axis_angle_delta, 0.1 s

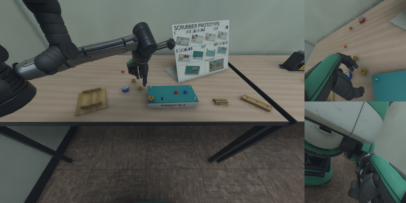R 318 106 314, -1 0 -100, -91 41 1, 10, tips 18 29 106, 17 65 108, 6 43 74, -10 40 66, -22 39 60. L 661 50 88, -2 0 -100, -91 -42 1, 52, tips 15 -13 124, 23 -80 125, 6 -80 125, -10 -40 66, -22 -39 60. Base. Head 0 26. Camera 245 0 370, 69 0 -72, 0 -100 0

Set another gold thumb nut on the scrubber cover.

right position: 0.0 0.0 0.0; thumb: 0.0 0.0 0.0; index: 0.0 0.0 0.0; middle: 0.0 0.0 0.0; ring: 0.0 0.0 0.0; little: 0.0 0.0 0.0
left position: 3.1 1.6 -2.9; rotation: -0.09 -0.99 -0.14 0.5; gripper: 5.1; thumb: 0.0 0.0 0.0; index: 0.0 0.0 0.0; middle: 0.0 0.0 0.0; ring: 0.0 0.0 0.0; little: 0.1 0.0 0.0
base: 0.0 0.0 0.0
